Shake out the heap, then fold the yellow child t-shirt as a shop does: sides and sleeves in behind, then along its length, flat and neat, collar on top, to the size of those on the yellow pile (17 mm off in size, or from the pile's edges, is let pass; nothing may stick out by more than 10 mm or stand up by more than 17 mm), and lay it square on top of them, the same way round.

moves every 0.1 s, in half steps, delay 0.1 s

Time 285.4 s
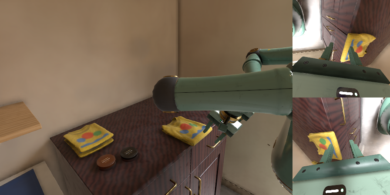C521 R585607424461587531561549439051e639540469 L560607400470587540442450564048e513540348

R488514508529496525500 L492514508525504525500
R490514506529496525494 L490514508525502527500e521528528
R490516508527496523500e482536480 L490516508527502527500e523520535
R488518512525496523500e492540484 L488518512527504523500
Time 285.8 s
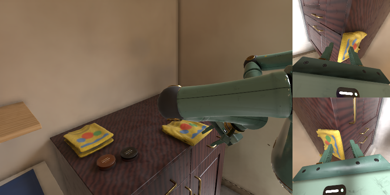C521 R583610426446571545553571453049e636548466 L558610401457571555455430555048e516547352

R486522514523496525500e504546486 L488522514526504519500e514550494
R486524514521496526500e516554486 L486524514524502519500e509564478
R486524514521498526500e522554485 L484524512524502519500e509564472
R486524514521498526500e524554485 L484524512524504519500e511558474
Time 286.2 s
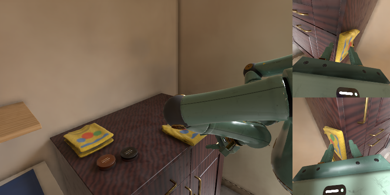C521 R580615429433552554540586467048e636557462 L555615405448552568468414541048e520556353

R488522512519498522500e520546486 L486522512524504517500e511548478
R494514508510498514500e514528492 L492514506514502512500e508530486
hold
hold
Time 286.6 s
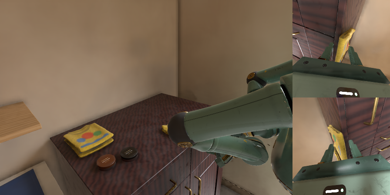C521 R578619431426534558527594479048e639566460 L552619407445534576480406528048e522565348

hold
R492502508 L492502508
R484504516e500492504 L484504516e496492500
R480504520e502494504 L480504520e494492498
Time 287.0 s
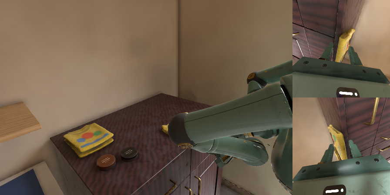C521 R577619432426534558526594479048e639566460 L552619407445534576480406528048e522565349

R482504518e502494504 L482504518e494494498
R486504516e502496504 L484504516e496496498
R488504514e504498504 L486504512e496498496
R488504512e506500502 L488504512e496498496
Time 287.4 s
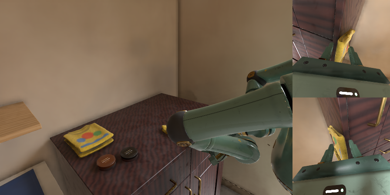C521 R573620436426534558526594479048e640565461 L548620412444534576480406528048e521564348

R488502512e506500502 L488502512e498498496
hold
hold
hold
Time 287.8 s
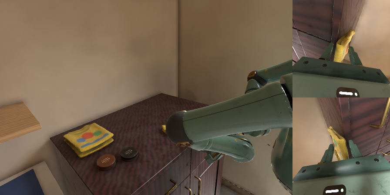C521 R571621438426534558527594479048e641565461 L546621414444534576480406528048e520563347

hold
R500500500500500500497 L500500500500500500497
hold
R500498500500500500497 L500500500502500500497
R500498498 L502498500502500500497
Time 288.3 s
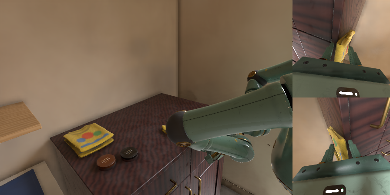C521 R571621438426534558527594479045e641565461 L546621414445534576480406528045e520563347

R500500498500500500497 L502498498500500500497
L500498498500500500497
R500498500500500500497 L500500500500500500497
L500500500500500500497
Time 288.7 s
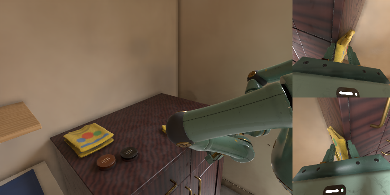C521 R571621438426534558527594478040e641565461 L546621414445534576480406527039e520564347

R500498500502500500497 L502500500500500500497
R502500500 L500500500500500500497
R502500500500500500497 L500498500500500500497
L500498500500500500497
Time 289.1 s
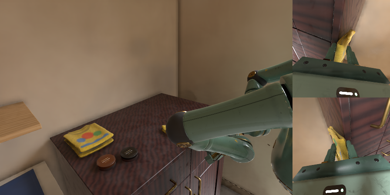C521 R571621438426534558527594479034e641565461 L546621414445534576480406527033e520564347

R500500498500500500497 L500498498500500500497
L500500498500500500497
R500498500500500500497 L500500500500500500497
R500498500 L502500500500500500497
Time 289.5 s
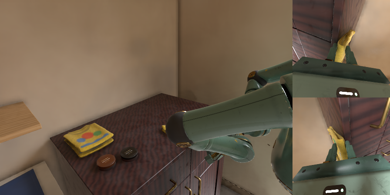C521 R571621438426534558527594479028e641565461 L546621414445534576480406527027e520564347

R500500500500500500497 L502498500500500500497
L502498500500500500497
R500498500500500500497 L500500500500500500497
L500500500500500500497
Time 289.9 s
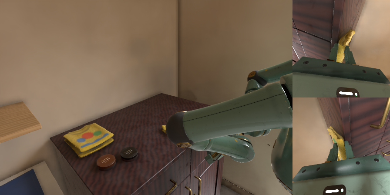C521 R571621438426534558527594479022e641565461 L546621414445534576480406528022e520564347

R502498500500500500497 L500500498500500500497
L500498498500500500497
R500500498500500500497 L500500498500500500497
L500500500500500500497
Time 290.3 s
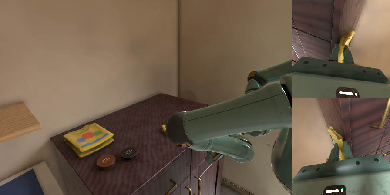C521 R571621438426534558527594479016e641565461 L546621414445534576480406528016e520564347

R500500500500500500497
L502498500500500500497
R502498500500500500497
L500498500500500500497
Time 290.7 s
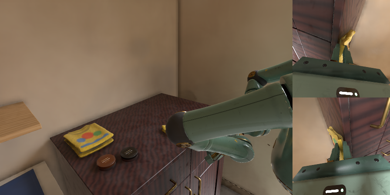C521 R571621438426534558527594479012e641565461 L546621414445534576480406528012e520564347

L500500500
hold
R500500500500500500497
R500500500500500500506 L500498498500500500497
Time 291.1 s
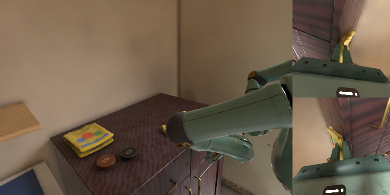C521 R571621438426534558527594479009e641565461 L546621414445534576480406528010e520564347

hold
hold
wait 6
R496484502496500494490 L498484504494500496500
R494466506492500488500 L494468508488500492500
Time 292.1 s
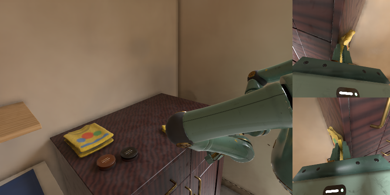C521 R571621438426534558527594479010e641565461 L546621414445534576480406528008e520564347

R492458510488500486500e497446524 L492458508484500488500e478442507
R492458510488500486500 L492458508484500488500
R488456512488500486500 L488454512486500490500
R484454514490500486500 L484452516486500490500
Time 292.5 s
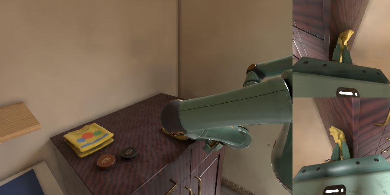C521 R570613440430545555535589472008e640556465 L544613415447545572473411537008e516554348

R484452516490500486500 L484452516486500490500e484434502
R484452516490500486500 L484452516486500490500e486432500
R484452518490500486500 L484452516486500490500e488436496
R484452518490500486500 L484452516486500490500e490438494
